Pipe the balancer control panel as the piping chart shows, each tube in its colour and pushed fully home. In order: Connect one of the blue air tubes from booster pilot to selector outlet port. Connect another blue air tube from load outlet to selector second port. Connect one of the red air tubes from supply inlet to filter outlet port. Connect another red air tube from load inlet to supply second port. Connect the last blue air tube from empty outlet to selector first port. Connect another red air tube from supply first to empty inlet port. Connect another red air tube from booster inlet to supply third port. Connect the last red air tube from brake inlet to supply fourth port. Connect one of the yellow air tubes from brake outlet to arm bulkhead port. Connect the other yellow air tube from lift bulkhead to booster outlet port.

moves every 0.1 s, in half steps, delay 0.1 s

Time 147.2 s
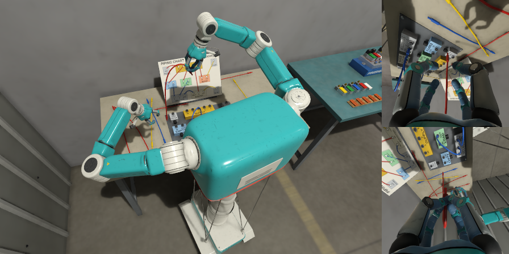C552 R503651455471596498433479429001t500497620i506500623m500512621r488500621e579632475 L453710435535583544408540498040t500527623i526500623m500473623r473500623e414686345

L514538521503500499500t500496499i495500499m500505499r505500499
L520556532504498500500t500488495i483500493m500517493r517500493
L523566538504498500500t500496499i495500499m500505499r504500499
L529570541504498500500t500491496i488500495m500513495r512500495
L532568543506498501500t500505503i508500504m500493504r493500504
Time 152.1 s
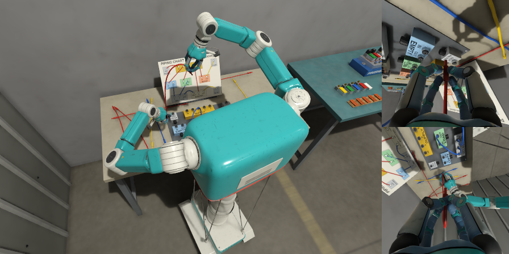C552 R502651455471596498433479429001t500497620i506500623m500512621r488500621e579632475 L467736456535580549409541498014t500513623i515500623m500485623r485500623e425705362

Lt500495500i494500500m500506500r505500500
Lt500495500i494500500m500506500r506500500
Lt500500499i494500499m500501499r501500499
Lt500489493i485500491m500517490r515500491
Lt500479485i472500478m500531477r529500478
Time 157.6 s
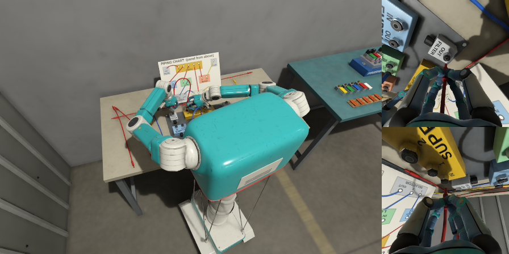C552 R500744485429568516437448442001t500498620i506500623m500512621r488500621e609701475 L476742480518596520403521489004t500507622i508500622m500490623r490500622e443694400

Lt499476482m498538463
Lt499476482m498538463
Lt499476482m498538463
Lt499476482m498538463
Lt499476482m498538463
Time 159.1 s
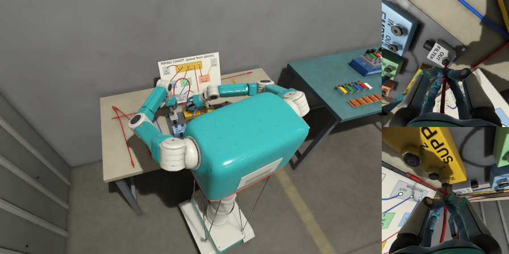C552 R500747486434573516434453442001t500498620i506500623m500512621r488500621e607700475 L474744480515598514402517487004t500507622i508500622m500490623r490500622e446693403

R501508498 L501508498t499476482i467499469m498538462r536499466
R501508498 L499508497t499476482m498538462r536499466
R501512498t500516488i470500475m500474481r523500484 L499510497t499476482i467499470m498538462r536499466
R501514498t500518485i467500470m500472477r526500480 L499514497t499476482i467499470m498538462r536499466
R501516498t500520483i465500466m500469473r529500476 L501516498t499476483i467499470m498538462r536499466
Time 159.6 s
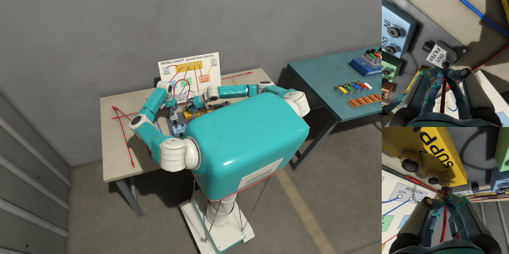C552 R499749486433573516434453442001t500498620i506500623m500512621r488500621e606701475 L475747480515598514402517488004t500507622i508500622m500490623r490500622e446694402

R501516498t500521482i464500464m500468472r531500475 L500514500t499476483i467499470m498538462r536499466
R501520498 L499518497t499476483i467499470m498538462r536499466
R501524498 L499522497t499476482i467499470m498538462r536499466
R501526498 L499526497t499476482i467499470m497538462r536499466
R500526500 L498528499t499476482i467499470m497538462r536499466
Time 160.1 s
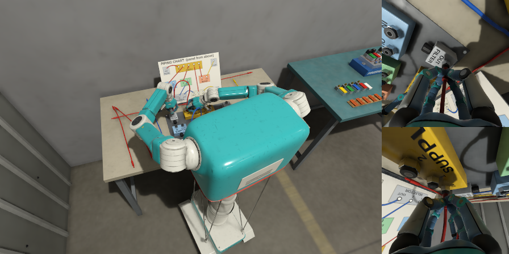C552 R500751486433572517434452442001t500498620i506500623m500512621r488500621e606702474 L475749480515598514402517488004t500507622i508500622m500490623r491500622e447695402

R501528498m500469474r531500473 L501526498t500474480i466500468m500537466r535500468
R501532498 L501530498
R499500502497500496500 L499500502
hold
L499502502
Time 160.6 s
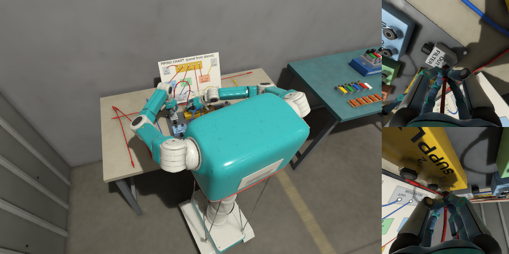C552 R500751486433573516434452442001t500498620i506500623m500512621r488500621e607702474 L474748480515598514402517488004t500507622i508500622m500490623r490500622e447695403

hold
hold
hold
hold
hold
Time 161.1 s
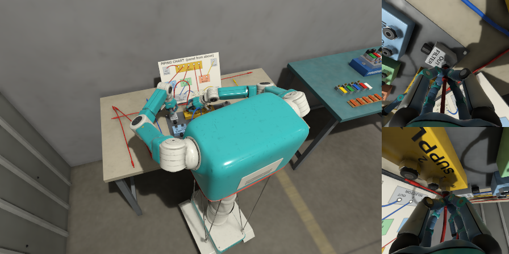C552 R500751486433573516434452442001t500498620i506500623m500512621r488500621e607702474 L474748480515598514402517488004t500507622i508500622m500490623r490500622e447695403

R500498500 L500498500
hold
hold
hold
R501498498 L501498498
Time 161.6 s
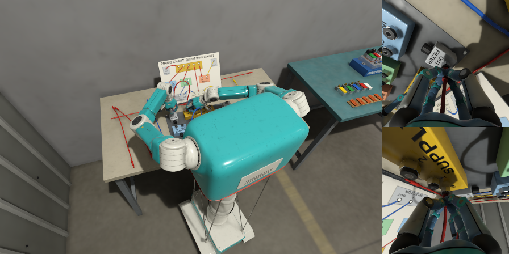C552 R500751486433573516434452442001t500498620i506500623m500512621r488500621e607702474 L474748480515598514402517487004t500507622i508500622m500490623r490500622e447694403

hold
Ri465500465
Rt500520482
Rt500515487i472500476m500475482r526500481 Lt500480486i472500478m500531476r529500478
Rt500504495i491500494m500490495r510500495 Lt500493496i489500494m500512494r511500494
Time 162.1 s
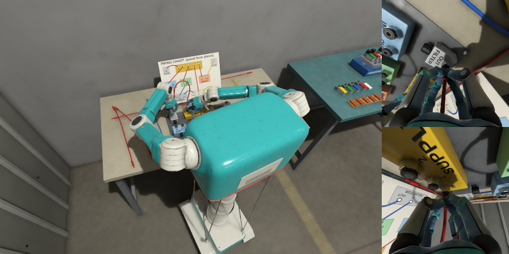C552 R500751486433573516434452442001t500498620i506500623m500512621r488500621e607702474 L474748480515598514402517487004t500507622i508500622m500490623r490500622e447695402

Rt500498499i503500501m500501500r499500500 Lt500501500i501500500m500499500r499500500
Rt500496499i505500501m500502500r498500500 Lt500502500i502500500m500498500r498500500
Rt500496500i506500501m500503500r497500500 Lt500503499i503500499m500497499r498500499
Rt500495500i505500500m500504500r496500500 Lt500504499i503500499m500497499r497500499
Rt500484502i516500500m500515501r485500501 Lt500513500i513500500m500488499r487500500
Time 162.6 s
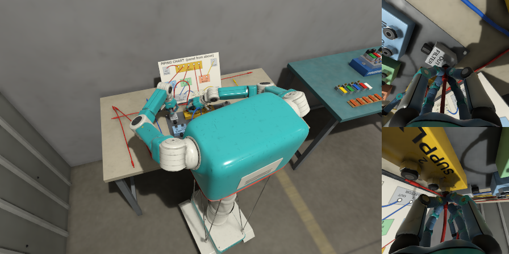C552 R500751486433573516434452442009t500493619i512500624m500516621r485500621e607702474 L474748480515598514402517487011t500511622i511500622m500487623r487500622e447695402

R498496499t500482503i516500500m500520502r480500502 Lt500515501i515500501m500486500r485500501
Rt500485503m500515502r485500502 Lm500489500r489500501
Rm500504501r496500501 Li507500501
Ri502500500m500496500r504500500
Rm500494500r505500500
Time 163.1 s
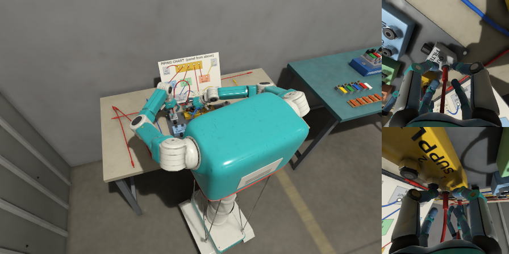C552 R500751486433573516434452442043t500474622i528500624m500531623r470500623e607702474 L474748480515598514402517487039t500526623i526500623m500474623r474500623e447695402

Rt500499501
hold
Rt500499501i499500499
hold
R505494498 L497494496
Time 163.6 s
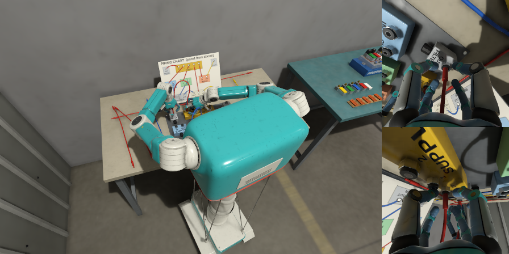C552 R500751486433573516434452442039t500474623i527500623m500527623r473500623e607702474 L474748480515598514402517487039t500526623i526500623m500473623r473500623e447695402

R521480495501500498500 L487484480497498501500
R538460490499500497500t500498500 L476470463496494504500
R539428488499496497500t500499500 L471446456488482510500
R534400490498494495500 L468430453479468514500
R526388493499492493500t500501500 L468440448471462517500
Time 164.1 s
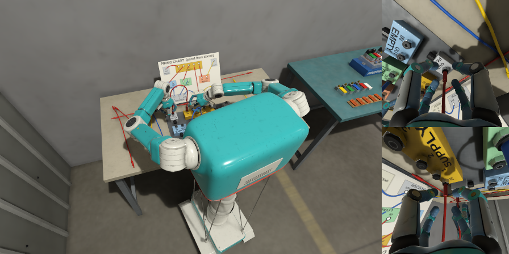C552 R507737484435575515434454441040t500473623i527500623m500526623r473500623e614694479 L468738471507600507404509474039t500526623i526500623m500473623r473500623e440691399

R521386495499490493500 L465466440468460515500
R519384494497490492500 L464488433469458513500e478478491
R519384494496492494500 L463504426468458511500e470472485
R521384495498492495500 L461514422467460508500e467470481
R526388493499490493500 L462520420466460505500e468470479
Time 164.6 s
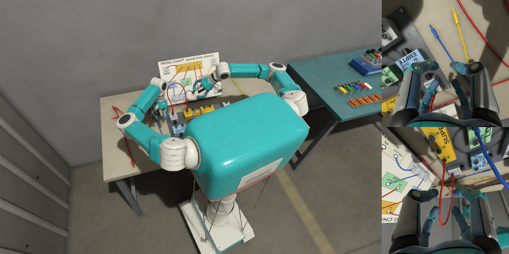C552 R514703483439579508436457436039t500474623i527500623m500526623r473500623e617674485 L457737450500597474423483438039t500526623i526500623m500473623r473500623e433684396

R542396488499490493500 L460522419465458503500e469470478
R561408481499490493500 L458522419466458501500e470478474
R582430474497490492500 L458522419465458498500e472484470
R597454468497490492500 L461524418467460495500e475500465
R605474465499490493500 L459524417468460493500e476514459
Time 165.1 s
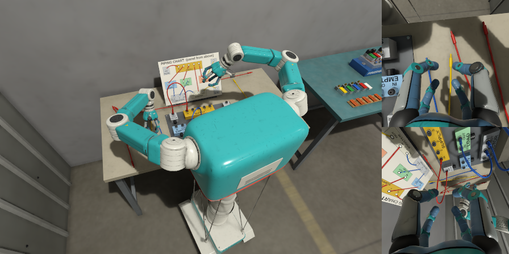C552 R531686478444583502439460431039t500474623i527500623m500526623r473500623e630660485 L447743430514585450447463423039t500526623i526500623m500473623r473500623e425679388

R602486466499490493500 L461524418469460491500e478514460
R584494471499492493500 L468518435476468490500e482504469
R559496480 L479512458484478492500e490502479
R530498490499498497500 L489506477491490496500
hold
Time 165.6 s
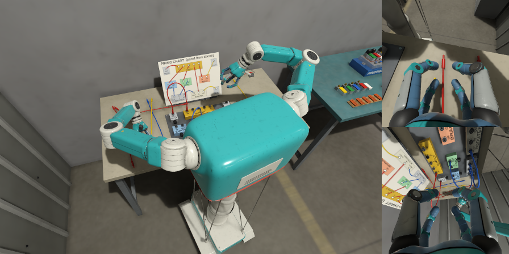C552 R550684471448585499441463428039t500474623i527500623m500526623r473500623e647656478 L440748415534572440464451421039t500526623i526500623m500473623r473500623e421681381

hold
hold
R501496498 L509508491t500497500i498500500m500503500r503500500
L516522481t500494498i490500497m500509497r510500496
L523536471t500498500i498500500m500502500r503500500
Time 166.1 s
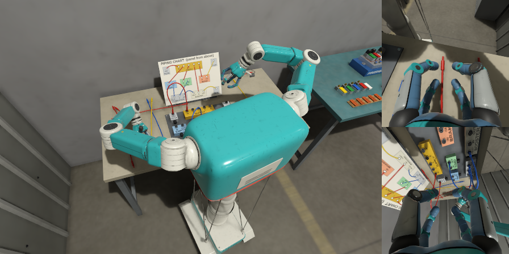C552 R550684471448585499441463428039t500474623i527500623m500526623r473500623e647656479 L442750414533572440463451421034t500524622i523500622m500476622r477500623e421682379

R501498498 L527544469500502500500t500493498i489500496m500511496r511500496
L522550473t500485493i479500489m500521489r521500489
L516552481502502501500t500499500i497500500m500502500r503500500
L509538491t500507503i510500504m500490504r490500504
L504520497m500486507r485500507
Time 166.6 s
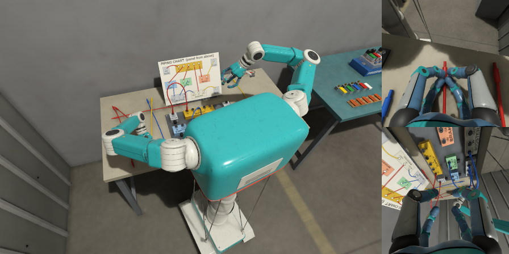C552 R550684471448585499441463428039t500474623i527500623m500526623r473500623e647656479 L447762408533572439462451421017t500518621i514500620m500488618r489500618e422689377

L501514498m500487506r486500506
Lt500502501m500492503r482500507
Li502500501m500491503r479500508
Lm500490504r476500509
Lm500487505r487500504
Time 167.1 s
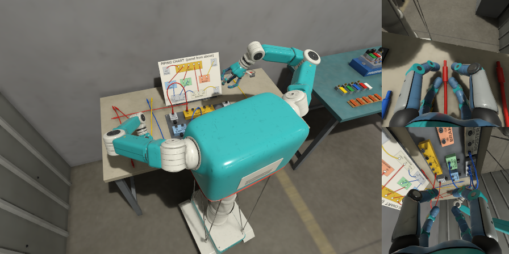C552 R550684471448585499441463428039t500474623i527500623m500526623r473500623e647656479 L447763409532573440462451421027t500524623i523500623m500483620r483500621e423689377

Lt500496500i496500500m500495504r495500504
Lt500495500i495500500m500498503r499500503
Lt500495500i495500500m500499503r500500503
Lt500495500i495500500m500501502r501500502
Lt500495500i495500500m500495502r496500502
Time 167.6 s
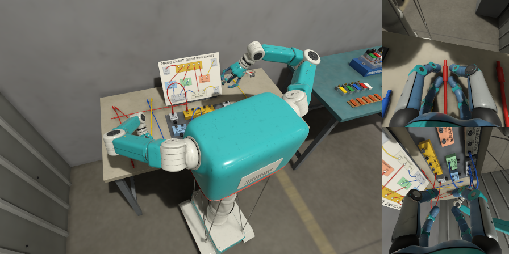C552 R550684471448585499441463428039t500474623i527500623m500526623r473500623e647656479 L446763409532573440463452421019t500518623i519500623m500486622r485500622e423689377

Lt500495500i495500500r495500501
Lt500495500i494500500
L501506494t500495500i494500500
Lt500495500i494500500
Lt500495500i494500499
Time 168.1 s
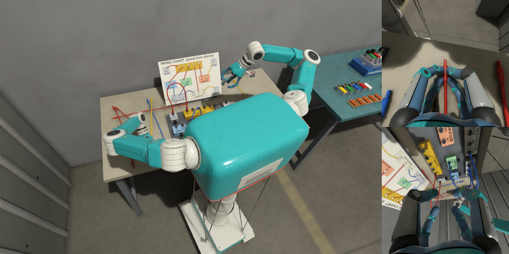C552 R550684471448585499441463428039t500474623i527500623m500526623r473500623e647656479 L447763409532573440462452421011t500510623i511500624m500486621r485500621e423689377

Lt500495500i494500499
Lt500495499i494500499
Lt500498499i498500499m500497502r497500502
Lt500488492i483500488m500512494r512500494
Lt500479484i470500475m500525484r525500484
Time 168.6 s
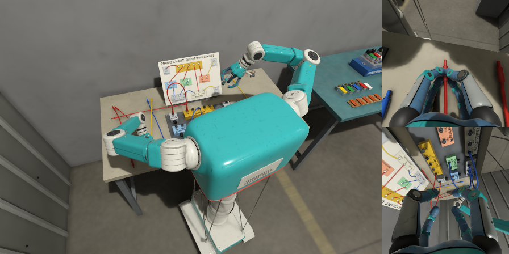C552 R550684471448585499441463428039t500474623i527500623m500526623r473500623e647656479 L447763409532573440462452421006t500506623i506500623m500486621r486500621e423689377

Lt500473477i464500464m500532474r533500473
Li465500465r531500474
Lt500477480r531500475
hold
hold
R504498504 L500472496
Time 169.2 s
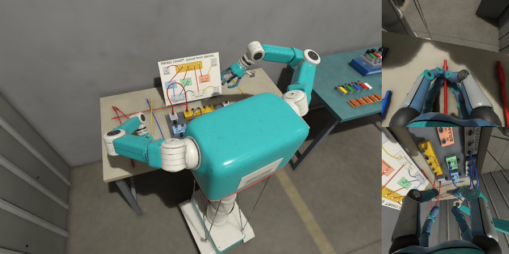C552 R550684471448585499441463428039t500474623i527500623m500526623r473500623e647656479 L447763409533573440462451421002t500503621i506500622m500488620r488500620e423690377

R508498511 L502436496502502501500
R513498515501500503500 L505400503507508504500t500480484i467500470m500529478r529500478e471438486
R516498517 L508378506511514505500t500485489i473500478m500522485r522500485e470424483
R517500520 L512368508515518505500e474420485
R517500520499500502500 L513370506517520506500t500483488i471500476m500524483r524500483
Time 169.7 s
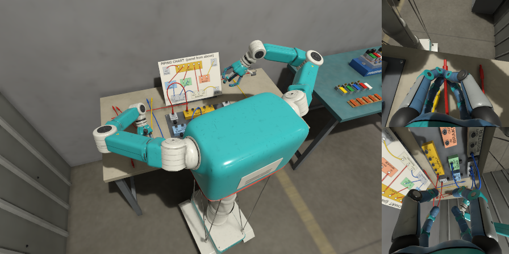C552 R553684476447585499442463428039t500474623i527500623m500526623r473500623e651656476 L448738409524579443457456421001t500502620i506500622m500488620r488500620e416674373

R517500520 L513370506517520506500t500481485i468500472m500527480r527500480e486418488
R517500520501500503500 L512370508518520504500t500479483i466500468m500530476r530500476e493412496
R517500520 L513368509518520504500i467500469m500529477r529500477e498408495
R516502521 L513370506518520504500t500485489i473500478m500522485r522500485e504408493
R515502519 L513370506517520502500e507412490
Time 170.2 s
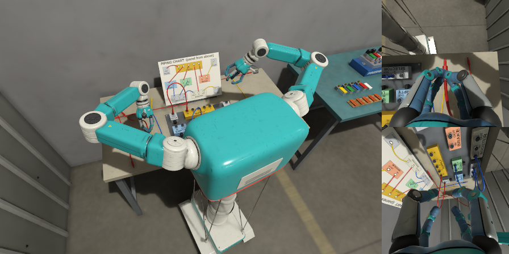C552 R557685482446584499442462428039t500474623i527500623m500526623r473500623e656657474 L450704412509589454444467424001t500502620i506500622m500488620r488500620e414650371

R513506518501500503500 L513370506518520500500e513412488
R513508518 L513370506520522501500e517410484
R514512516 L513370506520522501500e521416481
R513514513 L513370506520520501500e525418481
R510518512499500502500 L511372505518520500500e529420479
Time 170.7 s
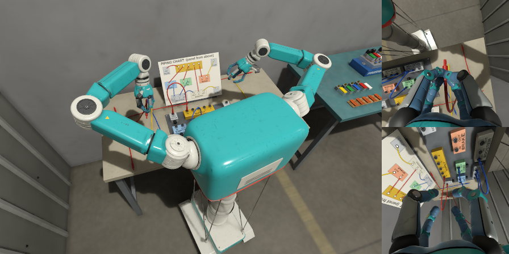C552 R560688487445583499443461428039t500474623i527500623m500526623r473500623e659658471 L453670414501595470430479432001t500502620i506500622m500488620r488500621e419627366

R508520511 L511370505519520498500e532426480
R507522508 L514372507519520498500e534432481
R506522505 L522376518521524497500e540434491
R505522503 L536390531524526496500e540446509
R504524502 L558432554524524496500e537466534
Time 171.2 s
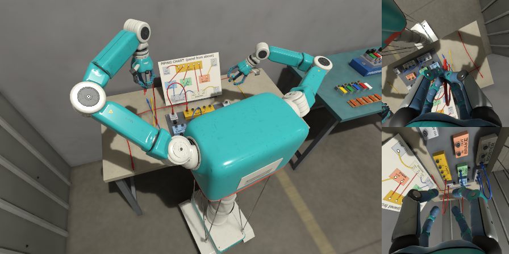C552 R562695489444583498443460428039t500474623i527500623m500526623r473500623e661660470 L459637418498599489417493445001t500502620i506500622m500488620r488500621e429609363

R502524501 L578476572522524496500e535480555
R500524500 L589508582521522495500e535490564
R500524500 L592524580519520494500e535498564
R501524498 L595530574517520493500t500482486i470500474m500526481r525500481e535504564
R501524498 L599532570520520492500t500480484i467500470m500529478r528500478e536506563
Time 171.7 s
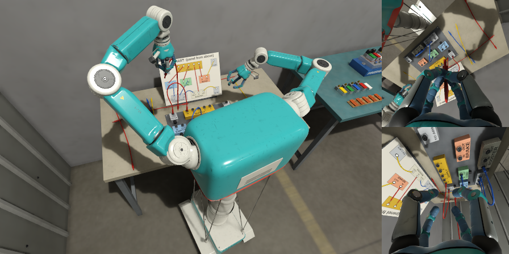C552 R562702489444583498443460428039t500474623i527500623m500526623r473500623e661663470 L482639439503600506407505463001t500502620i506500622m500488620r488500621e439606380

R501524498 L601534566520520492500t500481485i468500471m500527479r527500479e535516564
R501524498 L603534563519522489500t500480484i467500470m500529478r528500478e537522565
R499524497 L604534561519522489500t500481485i468500472m500527479r527500479e539522560
R499522497 L600534555519522489500t500480484i467500470m500529478r528500478e540520554
R501516498 L577526538513518491500t500478481i465500465m500531474r531500474e530516538
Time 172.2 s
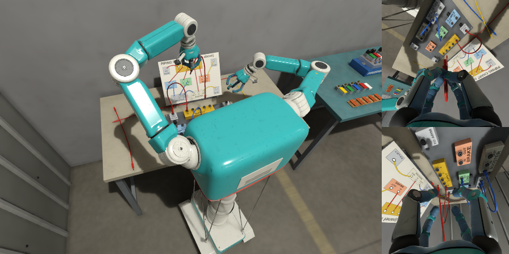C552 R562709489444583498443460428039t500474623i527500623m500526623r473500623e661666469 L510648457515597521403518484001t500502620i506500622m500488621r488500621e450611397

R501508498 L549514522510510494500
R501502498 L522504509506504496500t500480483i467500469m500529477r529500477
L506500501t500485489i473500478m500523484r522500484
hold
hold
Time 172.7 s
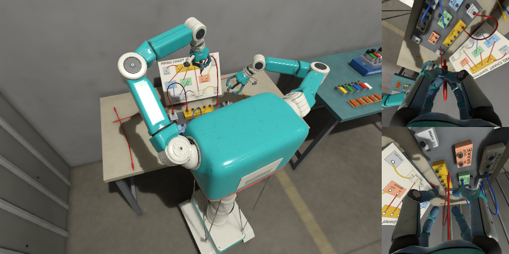C552 R562710489444583498443460428039t500474623i527500623m500526623r473500623e661667469 L517651460519595524403522490001t500502620i506500622m500487621r488500621e453612400

hold
hold
hold
hold
hold
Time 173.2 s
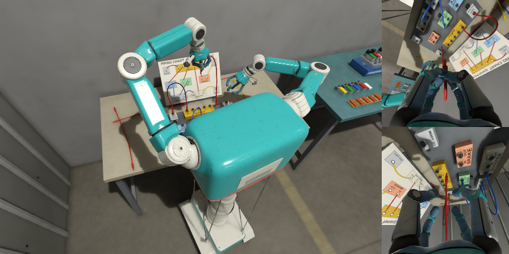C552 R562710489444583498443460428039t500474623i527500623m500526623r473500623e661667469 L517651460519595524403522490001t500502620i506500622m500488621r488500621e452612400

hold
hold
hold
hold
hold
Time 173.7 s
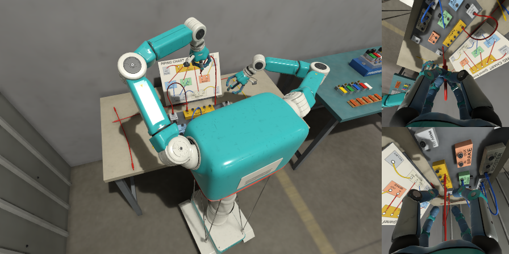C552 R562710489444583498443460428039t500474623i527500623m500526623r473500623e661667469 L516651460519595524403522490001t500502620i506500622m500488621r488500621e452612400

hold
hold
hold
hold
hold
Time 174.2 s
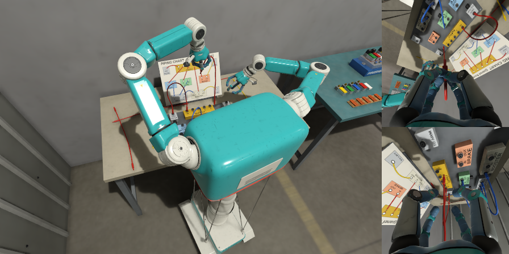C552 R562710489444583498443460428039t500474623i527500623m500526623r473500623e661667469 L516651460519595524403522490001t500502620i506500622m500488621r488500621e452612400

hold
hold
hold
hold
hold
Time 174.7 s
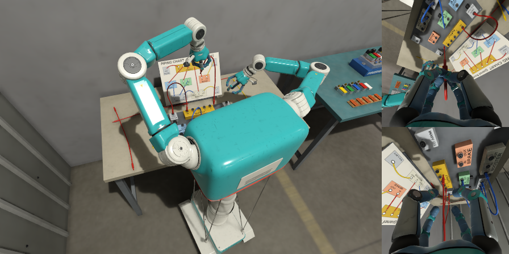C552 R562710489444583498443460428039t500474623i527500623m500526623r473500623e661667469 L516651460519595524403522490001t500502620i506500622m500488621r488500621e452612400

hold
hold
hold
hold
hold
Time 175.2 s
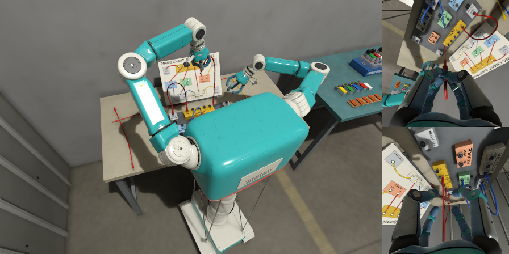C552 R562710489444583498443460428039t500474623i527500623m500526623r473500623e661667469 L516651460519595524403522490001t500502620i506500622m500488621r488500621e452612400

hold
hold
hold
hold
hold
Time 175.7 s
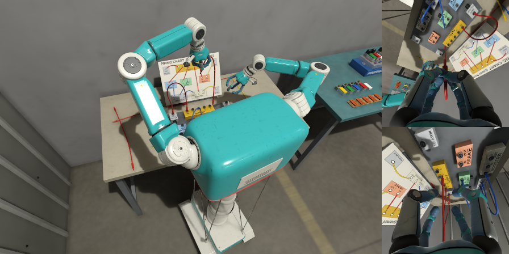C552 R562710489444583498443460428039t500474623i527500623m500526623r473500623e661667469 L516651460519595524403522490001t500502620i506500622m500488621r488500621e452612400

hold
R491518500t500501500i499500500m500499500r501500500
R480540504502500501500t500508497i489500496m500489496r511500496
R470560505t500503500i498500500m500497500r503500500
R463572506503502499500t500507498i491500497m500490497r510500497
